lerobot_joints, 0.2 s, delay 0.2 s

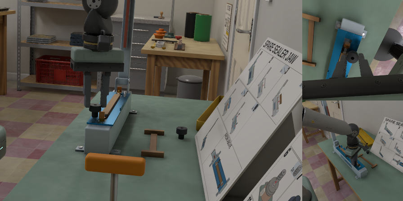R joints 3 6 -8 115 1 60 56, 436 -72 101, 0 0 -100, -92 -39 0, 26. Torso joints 368. Base. Camera 624 -1092 360, -6 97 -23, 99 8 7
{"j1.pos": 3.2, "j2.pos": 5.6, "j3.pos": -7.5, "j4.pos": 114.8, "j5.pos": 0.9, "j6.pos": 59.9, "j7.pos": 55.6, "grip.pos": 23, "t1.pos": 368.4, "forward.pos": 0.0, "left.pos": 0.0, "turn_left.pos": 0.0}

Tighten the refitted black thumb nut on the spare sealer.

{"j1.pos": 0.2, "j2.pos": 5.8, "j3.pos": -10.9, "j4.pos": 114.6, "j5.pos": 1.0, "j6.pos": 60.0, "j7.pos": 108.0, "grip.pos": 0, "t1.pos": 368.4, "forward.pos": -0.1, "left.pos": 0.0, "turn_left.pos": 0.0}
